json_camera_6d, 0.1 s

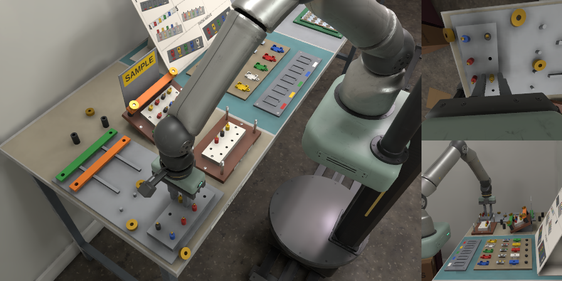R -71 134 819, -2 64 77, -83 -43 34, 26. Base. Camera 755, 2 -64 -77
{"arm": {"position": [-0.071, 0.134, 0.819], "rotation": [-0.552, 0.635, -0.541, -0.834, -0.433, 0.342], "gripper": 0.026}, "base": [0.000, 0.000, 0.000]}

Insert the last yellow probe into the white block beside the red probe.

{"arm": {"position": [-0.071, 0.134, 0.819], "rotation": [-0.552, 0.635, -0.541, -0.834, -0.433, 0.342], "gripper": 0.009}, "base": [0.000, 0.000, 0.000]}
